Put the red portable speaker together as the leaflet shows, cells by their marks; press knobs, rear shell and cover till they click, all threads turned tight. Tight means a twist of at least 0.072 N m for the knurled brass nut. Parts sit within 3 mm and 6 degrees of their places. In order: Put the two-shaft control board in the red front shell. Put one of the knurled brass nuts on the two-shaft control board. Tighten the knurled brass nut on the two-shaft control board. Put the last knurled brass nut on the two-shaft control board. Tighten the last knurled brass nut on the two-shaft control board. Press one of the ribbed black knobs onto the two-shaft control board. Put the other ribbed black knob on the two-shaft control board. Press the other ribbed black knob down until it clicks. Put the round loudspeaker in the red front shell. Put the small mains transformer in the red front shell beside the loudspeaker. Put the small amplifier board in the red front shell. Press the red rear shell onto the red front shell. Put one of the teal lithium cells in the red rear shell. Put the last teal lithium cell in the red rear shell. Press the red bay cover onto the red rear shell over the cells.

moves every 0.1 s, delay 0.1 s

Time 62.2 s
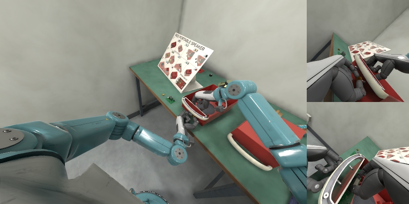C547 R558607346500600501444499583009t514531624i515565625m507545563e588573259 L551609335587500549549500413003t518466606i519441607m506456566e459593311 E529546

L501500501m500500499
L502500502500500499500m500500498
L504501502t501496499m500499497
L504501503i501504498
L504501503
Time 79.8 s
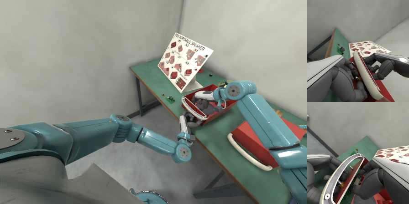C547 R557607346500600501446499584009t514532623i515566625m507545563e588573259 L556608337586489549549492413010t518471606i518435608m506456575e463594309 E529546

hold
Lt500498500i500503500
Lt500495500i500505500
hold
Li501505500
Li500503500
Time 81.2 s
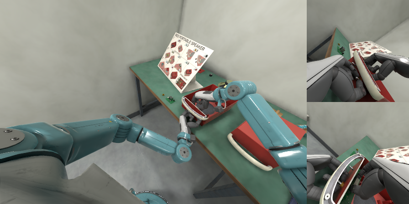C547 R557607346500600501446499584009t514532624i515566625m507545563e588573259 L556608337586489550549492413002t518466605i518441608m506456571e463594309 E529546

Lm500500497
Lm500500497
Lm500500497
Lm500500497
Lm500500497
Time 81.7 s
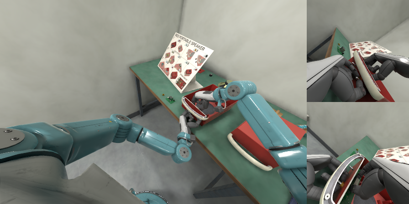C547 R557607346500600501446499584009t514532624i515566625m507545563e588573259 L556609337586489550549492413002t518466605i519441608m506456566e463594309 E529546

hold
Lm500499499
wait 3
Li500501499m500500501
Lt500502500i500496500m500500502
Li500495500m500501503
Lt501503500
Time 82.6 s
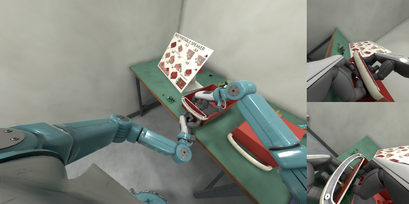C547 R557607346500600501446499584009t514532623i515566625m507545563e588573259 L556608337586489550549492413005t518467605i519438608m506456565e463594309 E529546

Li499498500m500500503
hold
Lt501500500i499501500m500500502
Lt500498499i500504499
Lt500495499i501507499m500500501
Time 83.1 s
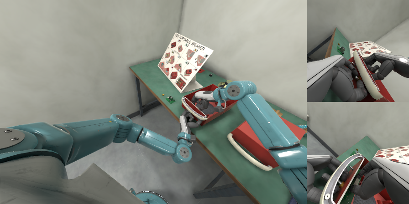C547 R557607346500600501446499584009t514532623i515566625m507545563e588573259 L556608337586489550549492413007t519468605i518436608m506456568e463594309 E529546

Lt500492498i501509498
Lt499494499m500500501
Li501506498
Lt498495498i502507497m500500501
Lt497495498i503507497
Lt496494498i504507497
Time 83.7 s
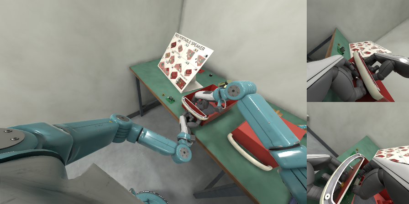C547 R557607346500600501446499584009t514532623i515566625m507545563e588573259 L556608337586489550549492413002t519465605i519440609m506456569e463594309 E529546

Lt495494498i503508497
Lt496493498i503508497
Lt496493498
hold
Lt495499500i501501500
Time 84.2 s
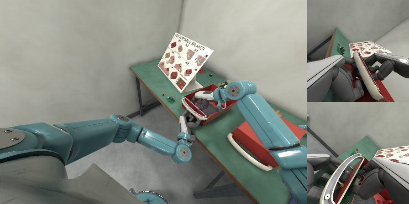C547 R557607346500600501446499584009t514532623i515566625m507545563e588573259 L556608337586489550549491413000t513463606i526443609m506456569e463594309 E529546

Lt494502500i503498500
Li504497500
Lt500503500i501496500m500500501
Lt506503500i496495500
Lt510503500i491495500
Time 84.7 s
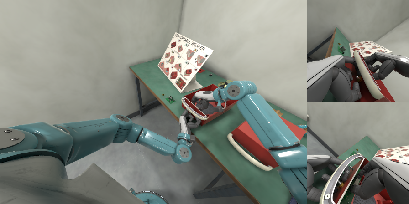C547 R557607346500600501446499584009t514532623i515566625m507545563e588573259 L556609337586489550549491413001t508465605i528441608m506456570e463594308 E529546

Lt510503500i490496500
Lt506500499i494501499
Lt503497499i498505499
Lt501493498i501509498
Lt499493499i501508498
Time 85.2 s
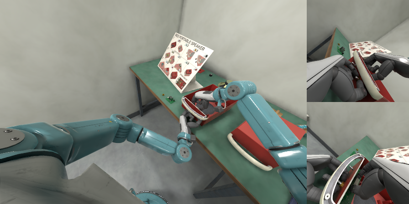C547 R557607346500600501446499584009t514532623i515566625m507545563e588573259 L556608337586489550549492413005t519467605i518438608m506456570e463594309 E529546

hold
Lt498495498i502507497
Lt497495498
Lt496494498i503507497
Li503508497
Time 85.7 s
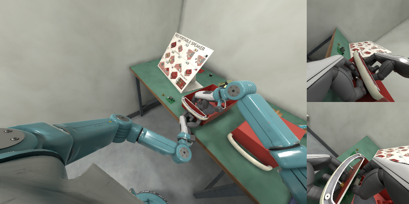C547 R557607346500600501446499584009t514532623i515566625m507545563e588573259 L556608337586489550549492413002t519465605i519440609m506456570e463594309 E529546

Lt496493498i503508497
Lt496493498i502508497
Lt497492498i501508497
Lt495498500i502502499
Lt494501499i503500499
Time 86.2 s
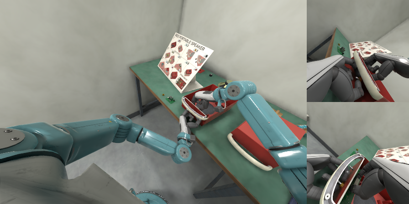C547 R557607346500600501446499584009t514532623i515566625m507545563e588573259 L556608337586489550549491413000t513464606i525442609m506456570e463594309 E529546

Lt494502499i504497499
Lt498503500i502497500
Lt504503500i498495500
R498511498 Lt509503500i493495500
Lt510503500i490496500
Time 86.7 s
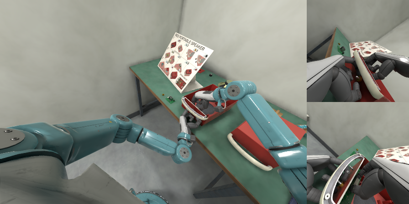C547 R557607346500600501446499584009t514532623i515566625m507545563e588573259 L556608337586489550549491413003t510466605i527439608m506456570e463594308 E529546

Lt508501500i493499500
Lt504498499i496503499
Lt502494499i500507499
Lt500493498i501509498
Lt498494499
